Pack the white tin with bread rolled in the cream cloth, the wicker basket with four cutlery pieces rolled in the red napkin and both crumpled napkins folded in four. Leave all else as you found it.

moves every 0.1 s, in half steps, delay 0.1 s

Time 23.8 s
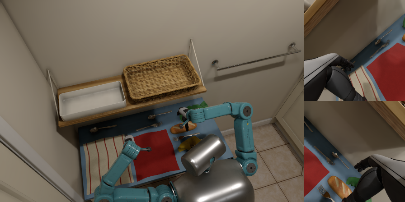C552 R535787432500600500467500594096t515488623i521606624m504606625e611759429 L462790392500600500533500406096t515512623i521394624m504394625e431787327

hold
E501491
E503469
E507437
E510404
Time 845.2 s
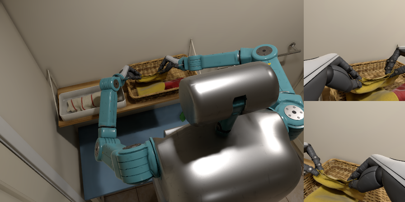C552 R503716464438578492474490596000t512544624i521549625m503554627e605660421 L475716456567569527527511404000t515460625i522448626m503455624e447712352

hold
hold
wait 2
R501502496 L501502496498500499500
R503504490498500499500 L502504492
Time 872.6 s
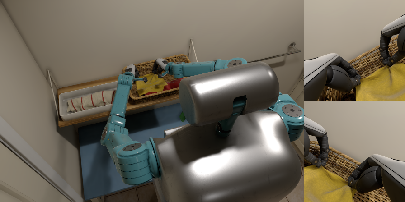C552 R496735483459589520474468591000t516544623i522553625m506551624e580674417 L470735476525589538524532408000t516453622i522445625m506446625e454706363

R501502513508502502500 L495502509508498502500
R501502511506502502500 L495504509508498502500
R500502506506500502500
L495500503
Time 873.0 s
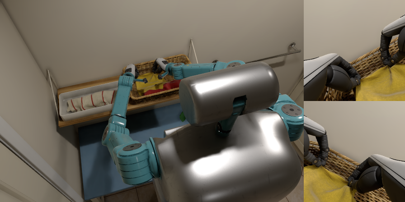C552 R495735485458587525475463590000t516544623i522553625m506551624e580676416 L470735478523587543524537410000t516453622i522445625m506446625e455706364

hold
hold
L498500499
hold
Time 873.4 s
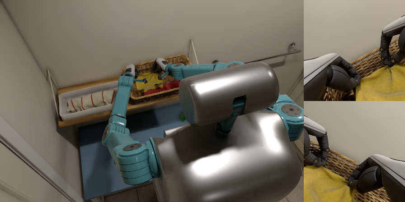C552 R495735485458587525475462589000t516544623i522553625m506551624e580676416 L470735478523587543524537410000t516453622i522445625m506446625e455706364

hold
hold
R504502501 L498502499
R504504501 L498504499
R503504503 L498504499
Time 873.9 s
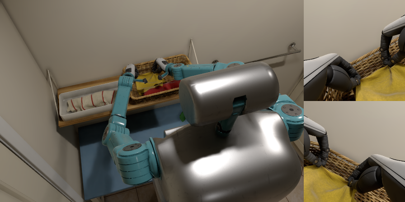C552 R495735485458587525475462589000t516544623i522553625m506551624e580677416 L470735478523587543524537411000t516453622i522445625m506446625e455706364

R501504502
Rt503526487i498482491m499493496 Lt502479489i497519491m499508496
Rt501509496i499493497m499499499 Lt500495498i498508497m499503499
Rt500496501i500501500m499504501 Lt499507502i498500500m498499501
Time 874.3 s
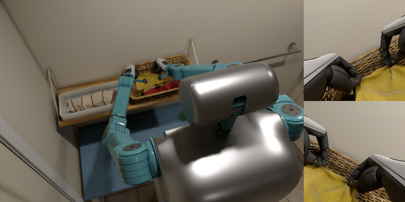C552 R495736485458587525475462589000t515544623i521553625m505551624e579677416 L470736478523587543524537411000t517454622i525446625m505446625e455706364

Rt500494501i500502500m499505501 Lt498509502i496499500m499498500
R502500501t500494501i500502500m499504501 Lt499508502
Rt500495501i500503500m500503501 Lt500506501i499498500m500497500
Rt500497500m500502500 Lt500503500
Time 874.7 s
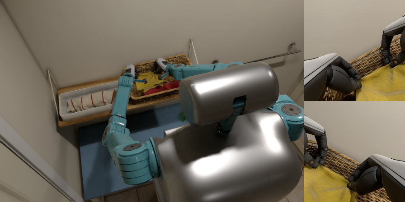C552 R496736486458587525475462589003t515538624i521555625m504556625e580677416 L469736478523587543525537411003t515462624i521445625m504444625e455706364

Rt500498500i500503500m500502500 Li500497500m500498500
Rt500498500i500503500m500503500 Lt500502500i500497500m500497500
R500498500t500498500m500502500 Lm500498500
hold
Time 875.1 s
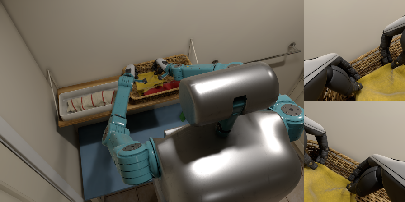C552 R496736486458587525475462589009t515535624i521559625m504559625e580677416 L469736478523587543525537411009t515465624i521441625m504441625e455706364

Rt500497500i500502500m500502500 Lt500503500i500498500m500498500
R501500498i500502500 L501498498i500498500
Rm500502500 Lm500498500
hold
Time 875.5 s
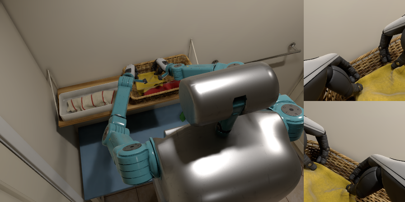C552 R496736485458587525475462589015t515532624i521562625m504562625e580677416 L470735478523587543525537410014t515468624i521439626m504438625e455706363

Rt500499500i500501500m500501500 Li500499500m500499500
R500498500 L500498500
R502496501 L500496500
R502490501e503484505 L498490499
R504484499 L497484497
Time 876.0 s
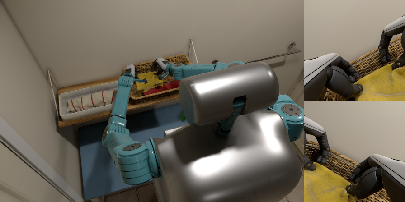C552 R496735485458587525475462589016t515532624i521562625m504562625e580676417 L470735478523587543525537410015t515468624i521438626m504438625e455706363

R506478500 L495478496
R510474501 L491474493
R510470501498500499500 L491468493
R515468500496500501500 L489468489499502498500
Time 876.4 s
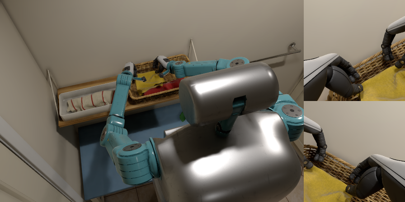C552 R498729485458587525476463589016t515531624i521562625m504562625e584671419 L468729476523587543525537411015t515468624i521438626m504438625e453706363

R522462496491498502500 L484462483494504490500
R532456490486496504500 L480458474490504485500
R535452485482496505500 L480454467488504482500
R538454482481496507500e552446508 L479456463491504481500
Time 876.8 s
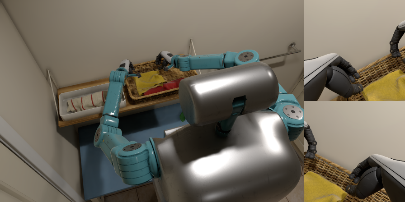C552 R504719483454588515475471592016t515531624i521562625m504562625e593663421 L464719470534587536526529408015t515468624i521438626m504438625e446703361

R537460479483496508500e551450504 L482460462492504483500
R537464479486498506500t500499500i500501500m500501500 L484464462492504485500t500502500i500499500m500499500
R536468477488498505500 L488468461493504488500
R534472474490498506500t500498500i500502500m500502500 L490470460495502488500t500503500i500498500m500498500
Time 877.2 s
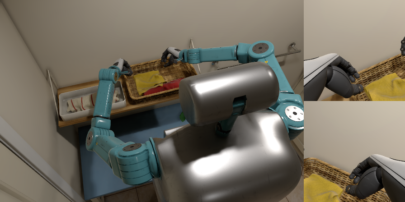C552 R511713478450587507475478594017t515531624i521563625m504563625e603654421 L461713463543585532526522406017t515469624i521437626m504437625e440702357

R533474472491498504500 L495474459497502489500m500498500
R531474471493498504500t501498500i500502500m500502500 L495476459497502489500t501502500i500498500m500498500
R531476469493498504500t501498500i500502500m500502500 L495478459496502491500i500498500m500498500
R531478469492498506500t500498500i500502500m500502500 L497480460496502491500t500502500i500498500m500498500
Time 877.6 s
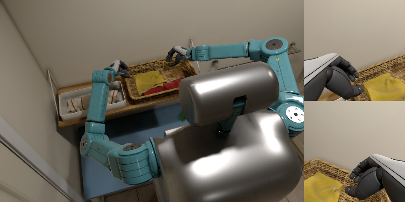C552 R518707472447585501474483595022t515529624i521565625m504565625e613650420 L461707454549582529526518405022t515472624i521435626m504435625e435702351

R531480469495498505500t500497500i500503500m500503500 L499480458498502491500t500502500i500497500m500497500
R529482469495500505500e539484488 L499482458498502491500t500502500
R528482468495500505500t500497500i500503500m500503500 L499482458498502491500t500503500i500497500m500497500e478498469
R527486470495498505500 L498486462498502493500
